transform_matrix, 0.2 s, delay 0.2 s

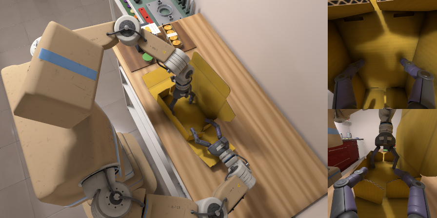R 457 -151 75, -10 99 -8, 99 10 -1, 62, tips 0 -43 146, 0 35 147. L 451 -14 19, 1 -21 -98, 100 7 -1, 85, tips 0 51 146, 0 -51 147. Base. Camera 103 -357 936, 26 36 -90, 88 -48 6
right matrix: 0.002 0.995 -0.104 0.457 0.076 0.103 0.992 -0.151 0.997 -0.010 -0.075 0.075; gripper: 0.062; thumb: 0.000 -0.043 0.146; index: 0.000 0.035 0.147
left matrix: -0.068 0.998 0.006 0.451 0.975 0.068 -0.209 -0.014 -0.209 -0.009 -0.978 0.019; gripper: 0.085; thumb: 0.000 0.051 0.146; index: 0.000 -0.051 0.147
base: 0.000 0.000 0.000

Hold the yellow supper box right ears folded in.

right matrix: -0.008 0.995 -0.098 0.457 0.072 0.098 0.993 -0.151 0.997 0.001 -0.072 0.065; gripper: 0.043; thumb: 0.000 -0.037 0.146; index: 0.000 0.032 0.146
left matrix: -0.056 0.998 0.021 0.450 0.977 0.059 -0.206 -0.003 -0.207 0.009 -0.978 0.056; gripper: 0.087; index: 0.000 -0.054 0.147
